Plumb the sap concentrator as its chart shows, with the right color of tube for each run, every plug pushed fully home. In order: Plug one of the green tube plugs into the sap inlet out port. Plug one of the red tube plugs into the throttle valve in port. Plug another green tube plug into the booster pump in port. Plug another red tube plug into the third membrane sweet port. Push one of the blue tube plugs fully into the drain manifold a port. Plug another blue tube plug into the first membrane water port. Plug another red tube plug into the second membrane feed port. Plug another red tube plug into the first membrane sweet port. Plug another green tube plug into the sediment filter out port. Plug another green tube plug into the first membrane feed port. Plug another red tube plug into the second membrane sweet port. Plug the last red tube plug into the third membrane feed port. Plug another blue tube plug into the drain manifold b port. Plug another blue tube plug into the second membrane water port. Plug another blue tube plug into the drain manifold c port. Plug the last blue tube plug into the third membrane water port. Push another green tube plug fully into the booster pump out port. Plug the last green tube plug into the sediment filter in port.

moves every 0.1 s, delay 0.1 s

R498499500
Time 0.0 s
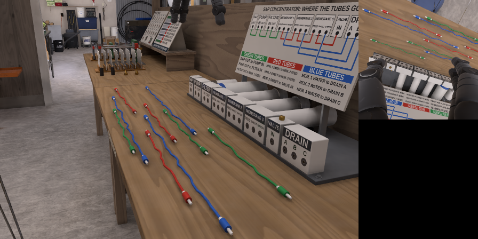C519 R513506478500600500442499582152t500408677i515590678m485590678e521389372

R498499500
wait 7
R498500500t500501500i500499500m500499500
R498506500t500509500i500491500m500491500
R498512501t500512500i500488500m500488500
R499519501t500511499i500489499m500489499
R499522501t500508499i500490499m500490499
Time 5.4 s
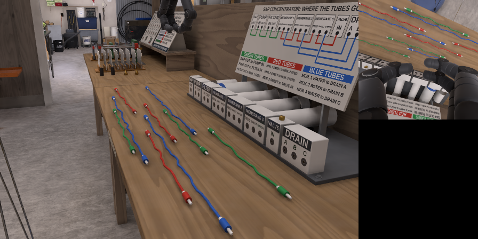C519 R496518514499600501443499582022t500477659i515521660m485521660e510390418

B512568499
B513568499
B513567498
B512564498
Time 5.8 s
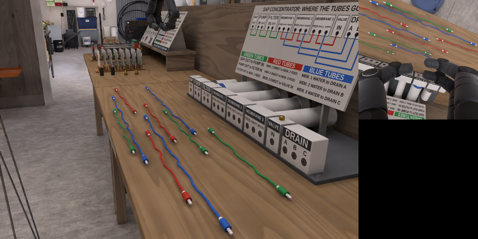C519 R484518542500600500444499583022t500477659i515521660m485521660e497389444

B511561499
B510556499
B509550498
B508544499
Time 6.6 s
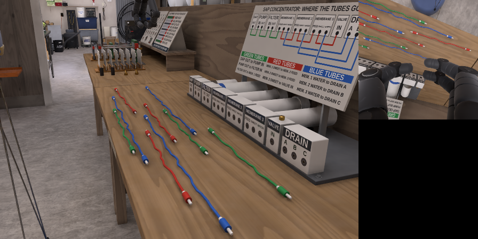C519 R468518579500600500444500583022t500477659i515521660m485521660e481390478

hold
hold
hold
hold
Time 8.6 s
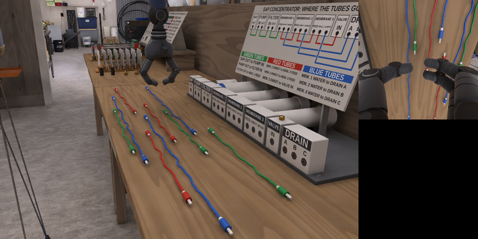C519 R482576561500600499408499460022t500477659i515521660m485521660e496436470

R503517494501487500500e503526488
R500507497500493499500e501511496
hold
hold
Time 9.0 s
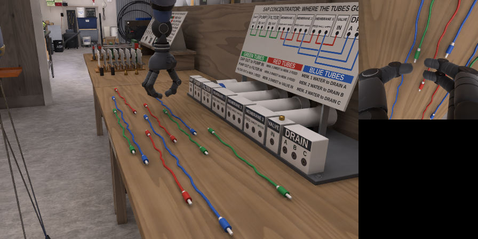C519 R484583559500600500417500444022t500477659i515521660m485521660e497442467

R499498500
R499500499
R500505497501501499500
R502511495502502497500
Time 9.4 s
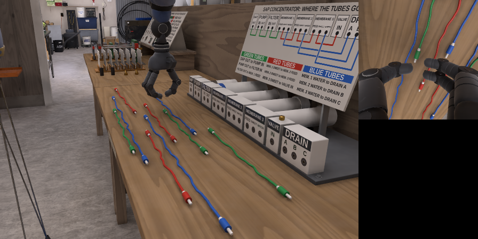C519 R484583559500600500417500445022t500477659i515521660m485521660e497443466

R504518492504502495500
R504523491505502494500
R503524492503502495500
R501522496502501497500e501515499
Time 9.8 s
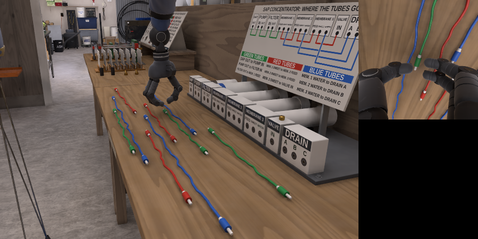C519 R486593555507600505415508448022t500477659i515521660m485521660e497450461

R500515499
R498508500
R498503500
hold
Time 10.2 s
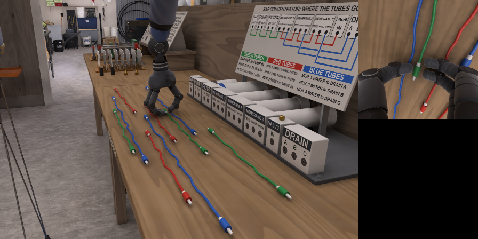C519 R487599555509599506415510448022t500477658i515521660m485521660e497452462

hold
Rt500505500i500495500m500495500
hold
Rt500505500
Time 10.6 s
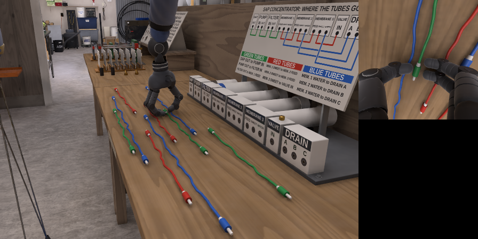C519 R487599555509599506415511448018t500479659i515519660m485519660e497452462

Rt500504500i500495500m500495500
Ri500495500m500495500
Rt500503500i500495500m500495500
Rt500499500i500495500m500495500
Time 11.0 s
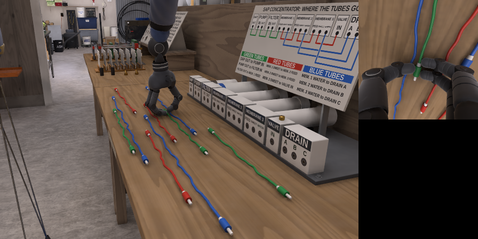C519 R487599555509599506415511448009t500482659i515514660m485514660e497452462

Ri500495500m500501500
Ri500494500m500501500
Ri500494500
Rt500504499i500498498m500496499
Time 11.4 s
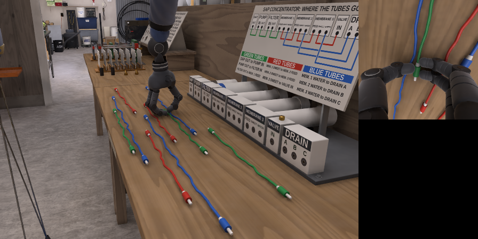C519 R487599555509599506415511448008t500481658i515510661m485513660e497452462

hold
R499495501i500498498
R498486500m500496498
R498479500
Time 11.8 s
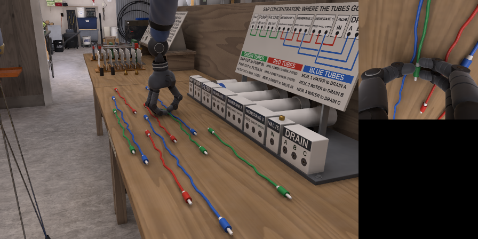C519 R487598555509599506415511448006t500482659i515510660m485512660e497451461

R499478500t500504498
R499485500
R499493500
Rt500505498i500496498m500495498
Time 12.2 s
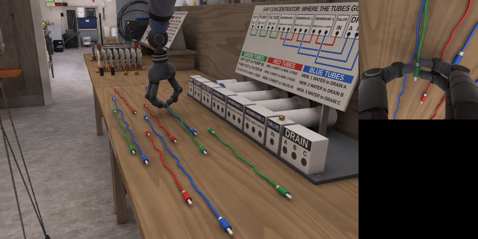C519 R487590555509599506415511448006t500482659i515510661m485512660e497447459

hold
Rt500506497i500495497
Rt500507497m500494497
hold
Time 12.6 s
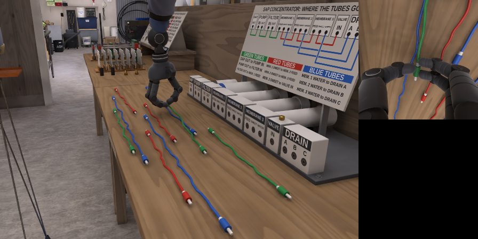C519 R487590555509599506415511448005t500483659i515509660m485512660e497447459

Rt500508496i500494497m500493497
R499495505499502501500
R501488514498503502500t500509495i500493496m500492496
R503482527497506504500e500492528
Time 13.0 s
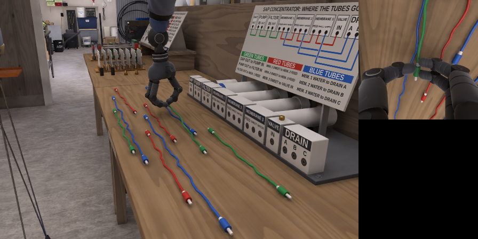C519 R487589556508600505414509450005t500483659i515509660m485512661e497446462

R505478540497511506500e499491540
R507480549497514505500t500510494i500492495m500491495e499497545
R508486555498517503500e498502548
R506494554499520501500e496508549
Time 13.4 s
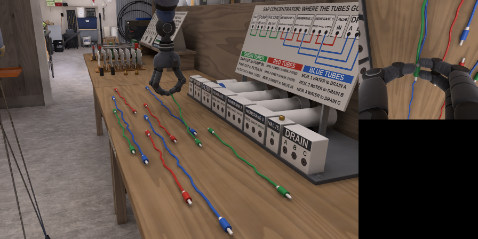C519 R490581574501600501406501465005t500483659i515509660m485512661e496444482

R506498551500523500500t500512494i500491495m500489495e495513544
R506498546501528499500e494514539
R504499538501532499500t500513493i500490494m500489494e495515530
R503500531501536499500t500513492i500489494m500488493e496517523
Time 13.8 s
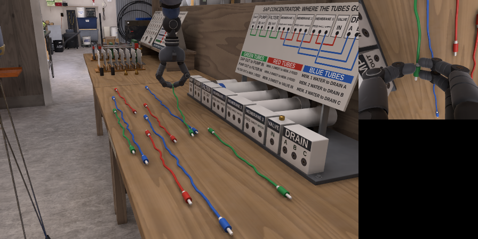C519 R493581596500600500400500504005t500483659i515509661m485512661e494449499

R503499525501539499500
R502500520501541499500t500514491i500488493m500487493
R501500519501541499500
R504506518501539498500
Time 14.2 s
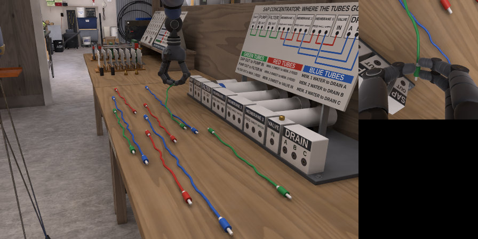C519 R495581607500600501420500560004t500483659i515509661m485512661e492457506

R509515516501535498500t500516490i500487492m500486492e495521516
R511520512501528499500
R510517508501518499500
R506512503500509498500t500517490i500486492m500484492
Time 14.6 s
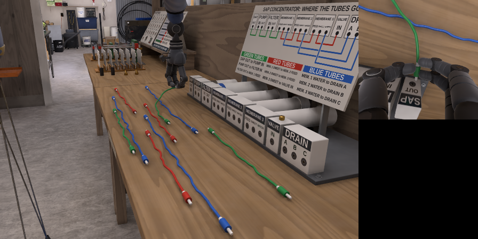C519 R499588613502600501458500591004t500484659i515509661m485512661e491465511

hold
R499499500t500518489i500486491m500484491
hold
hold
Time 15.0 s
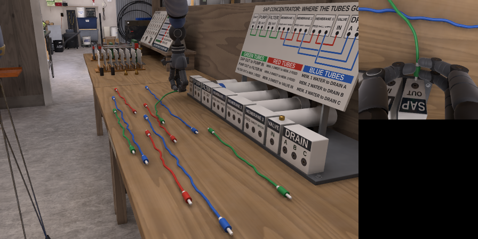C519 R501590613503600501462500593004t500484660i515508661m485512661e490466512

R505498502500500502500
R511497504500501503500
R511497504499501502500
R507498503
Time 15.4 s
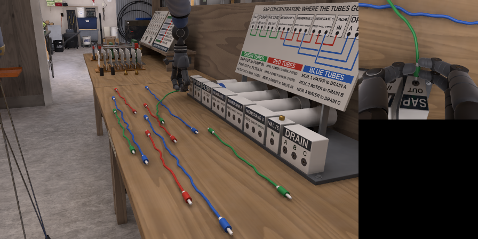C519 R504590614500600501463499593004t500484660i515508661m485512661e490466514

R505499503500500500500
R506498503
R507498503
R509498503500499500500
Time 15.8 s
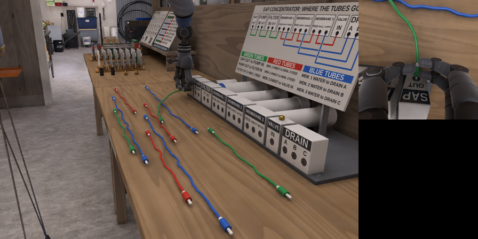C519 R507590615500600500463500593004t500484660i515508661m485512662e489466515

R511498504
R512497505500499499500
R510497504
hold
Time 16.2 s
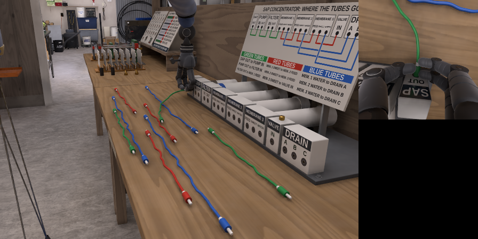C519 R509590616500600500461500592004t500484660i515509661m485511661e488467517

R507497502
R505497501
R502498500
R499498500
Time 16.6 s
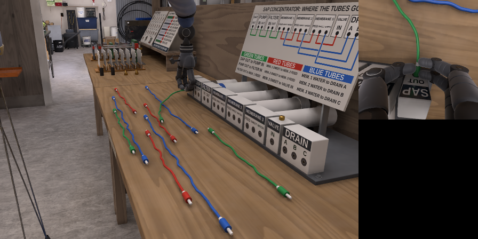C519 R509590616500600500461500592004t500484660i515509661m485511661e489467516

R499498500
hold
hold
R498498500
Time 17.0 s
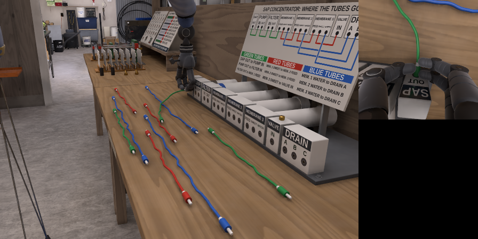C519 R508590616500600500461500592004t500484660i515509661m485511661e489467516

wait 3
Rt500517489i500486491
R499498500t500510493i500495494m500493494
R499498500500501500500t500499498i500507498m500504498
Rt500493499i500512499m500510499
Rt500492500i500513500m500510499
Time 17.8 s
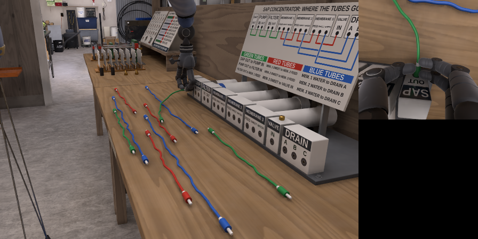C519 R509590616500600500462500592007t500483658i515512659m485514660e489467515

R498497501i500508501m500509500
R495489500t500498500m500506500e500491503
R490479497500502500500m500504500e502478500
R481471494500508500500t500501500m500499500e503477492
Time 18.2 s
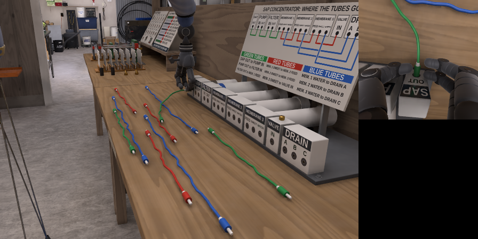C519 R507587616500600500462500593024t500476659i515522660m485524660e489461515

R475469489500515500500e505473489
R477473477500519501500e507475478
R482479464500520501500e508475468
R490489451499518501500e510485458
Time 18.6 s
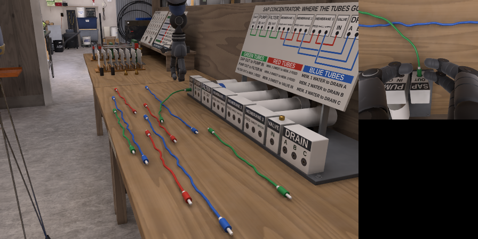C519 R498575608501600501485499599023t500477659i515522660m485522660e493449504

R496496444499516501500e511497449
R499499441500516501500e509502446
R499502439499516501500e507505444
R499499440499516501500e505504441
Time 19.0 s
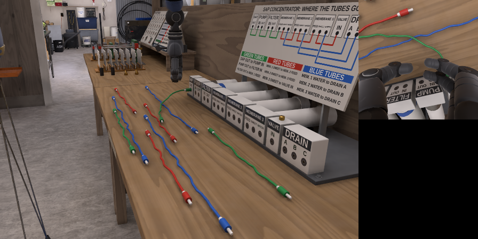C519 R497574584501600501510499599022t500477659i515522660m485522660e497448479

R498499441500515501500e501504444
R499501441499515501500e499504444
R499501441499516501500
R500502442500516500500
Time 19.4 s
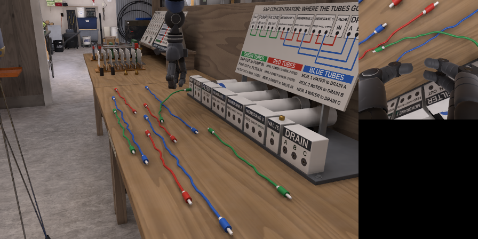C519 R497574557500600501534499594022t500477659i515522660m485522660e496449453

R499505441499515500500
R499504441499515501500e488506444
R499505441499516501500e486504444
R499505441499516500500e483504444
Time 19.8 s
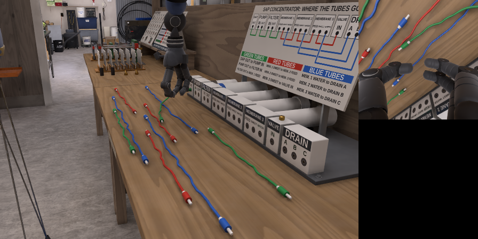C519 R498577531500600501556499583022t500477659i515522660m485522660e491452427

R499506442500515500500e480504446
R498508442500515500500e476510445
R500506442500515500500e474507448
R499508444499515501500
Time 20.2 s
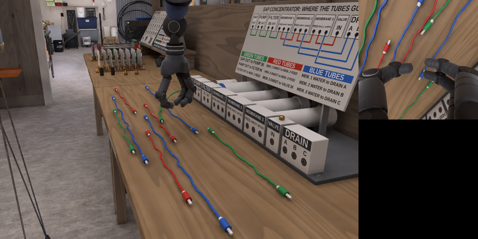C519 R498581504500600501574499568022t500477659i515522660m485522660e481454402

R499505451499513500500
R498505463499510500500
R499502476500507500500
R499500490
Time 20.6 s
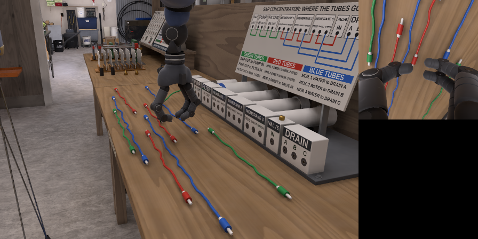C519 R498583485500600501585500553022t500477659i515522660m485522660e472456387

R499499498
hold
hold
R497508503498500501500
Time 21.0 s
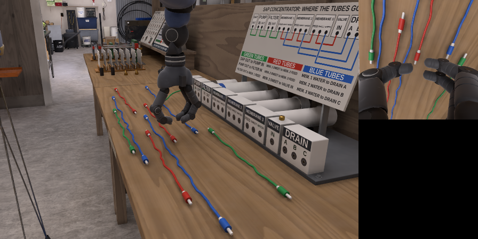C519 R498583483500600501585500552022t500477659i515522660m485522660e471456387

R495518506497500503500
R494527509497500504500e515508523
R494531509498500503500e515508525
R496524506498500502500e510509517
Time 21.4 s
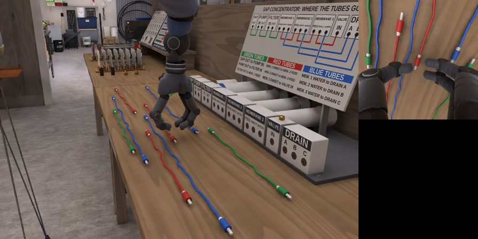C519 R496593486495600497585506552022t500477659i515522660m485522660e478459397

R498513502e503508505
R498505499e500503500
hold
R498499500i500500501m500499501
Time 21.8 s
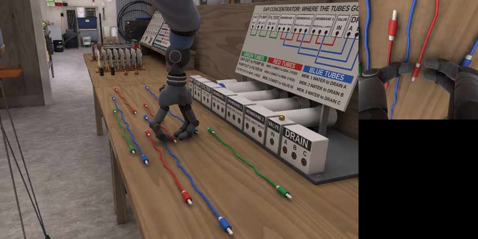C519 R496599486494600496585508552022t500477659i515522660m485522660e479460399

hold
Rt500504500i500496500m500496500
Rt500505500i500495500m500495500
Rm500495500
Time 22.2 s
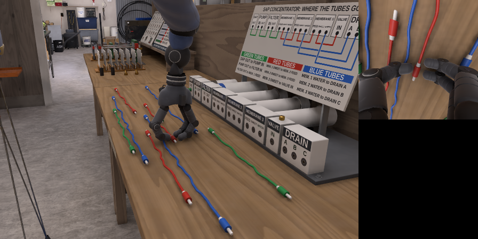C519 R496599487494600496585507552018t500479659i515520660m485520660e479460399

Rt500503500i500496500m500495500
Rt500503500i500496500m500495500
Rt500503500i500496501m500495501
Rt500499499i500496500m500501500
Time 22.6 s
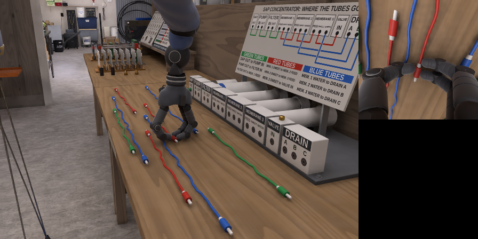C519 R496599487494600496585508552010t500483659i515515660m485514660e479460399

Rt500498499i500495500m500501500
Ri500494499
Ri500495500
Ri500495500
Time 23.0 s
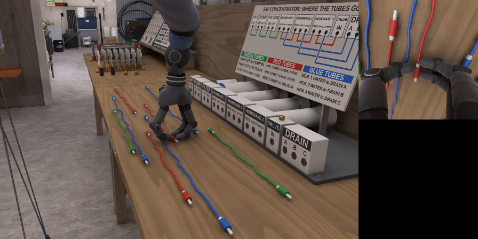C519 R496599487494600496585508552010t500480659i515511660m485515660e479460399

Ri500495500
Rt500502500i500499500
Rt500508497i500495497m500495498
Rt500514493i500491494m500490495
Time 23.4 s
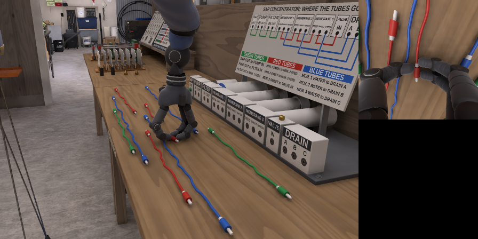C519 R496599487494600496585508552009t500480659i515509661m485515660e479460399

Rt500518490i500486492m500486493
R499497501i500486492
R499489501
R499481500t500513493i500488493m500489494
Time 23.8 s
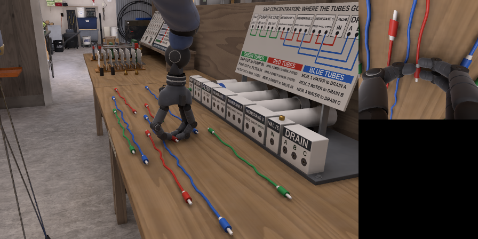C519 R496599487494600496585508552004t500484658i515509661m485513660e479460398

R498479500t500511494i500489494m500490495
R498482500
R499489500
R499495501
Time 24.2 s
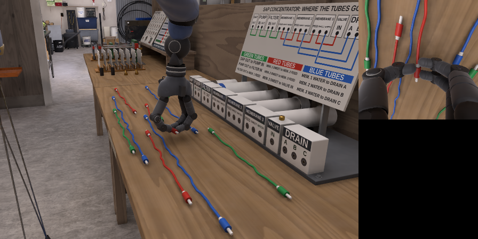C519 R496591487494600496585507552005t500484658i515509661m485513660e478458396

hold
hold
hold
hold
